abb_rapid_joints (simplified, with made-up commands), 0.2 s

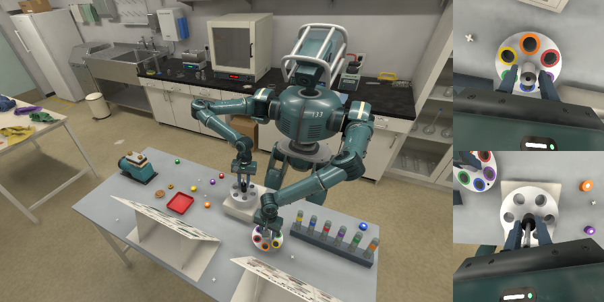R joints 104 50 -111 128 -99 72 -117, 385 -168 164, 18 4 -98, 27 -96 1, 27. L joints 94 0 -127 68 -70 59 -120, 507 1 50, 0 1 -100, -1 -100 -1, 42. Torso joints 382. Base. Camera 1017 163 943, -66 -42 -63, -49 87 -8
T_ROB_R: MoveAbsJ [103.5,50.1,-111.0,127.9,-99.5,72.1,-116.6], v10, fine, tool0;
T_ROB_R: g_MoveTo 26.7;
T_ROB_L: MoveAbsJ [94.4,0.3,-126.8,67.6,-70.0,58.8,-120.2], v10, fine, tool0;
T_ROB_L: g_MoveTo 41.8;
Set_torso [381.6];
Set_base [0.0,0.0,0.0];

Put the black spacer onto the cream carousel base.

T_ROB_R: MoveAbsJ [103.5,50.2,-111.0,128.0,-99.5,72.1,-116.6], v10, fine, tool0;
T_ROB_R: g_MoveTo 41.7;
T_ROB_L: MoveAbsJ [94.4,0.3,-126.8,67.5,-69.9,58.8,-120.3], v10, fine, tool0;
T_ROB_L: g_MoveTo 1.8;
Set_base [-0.2,-0.1,0.0];
